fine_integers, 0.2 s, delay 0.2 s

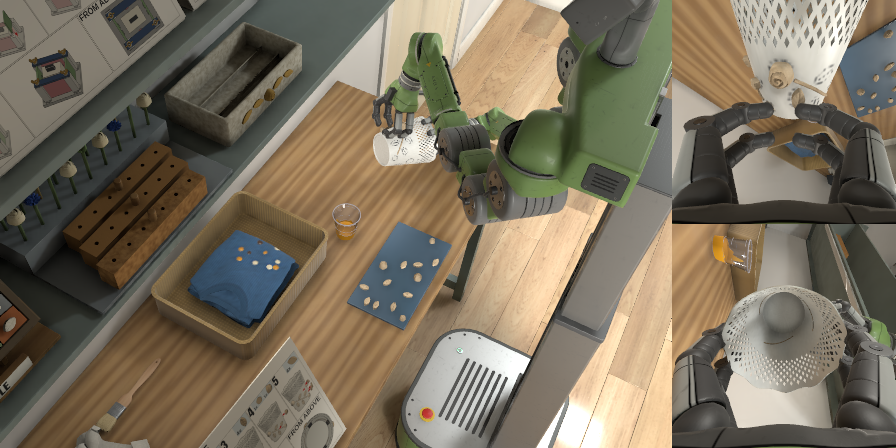R 437 -247 161, 57 81 14, -28 3 96, 112, tips 18 -65 147, 18 64 147, -18 64 147, -18 -62 147. L 506 -167 232, 20 26 -94, -81 59 0, 20, tips 19 18 130, 18 -18 131, -18 -18 131, -18 18 130. Base. Camera -22 1138 1606, 28 -55 -78, -87 -49 3
43681,-24681,16071,3129,17014,18021,11207,1837,-6451,14705,1842,6356,14706,-1842,6359,14695,-1842,-6234,14707,50611,-16695,23157,-12779,25268,2122,2010,1879,1774,12969,1842,-1836,13087,-1842,-1766,13083,-1842,1779,13021,0,0,0

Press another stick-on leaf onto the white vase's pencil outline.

43693,-24617,16170,3076,16940,18079,9700,1831,-3361,15002,1942,2355,14810,-1742,2460,14796,-1742,-2534,14807,49624,-16264,23203,-12783,25246,2119,2010,1778,1776,13155,1842,-1791,13139,-1842,-1792,13096,-1842,1789,13014,-4,-1,1
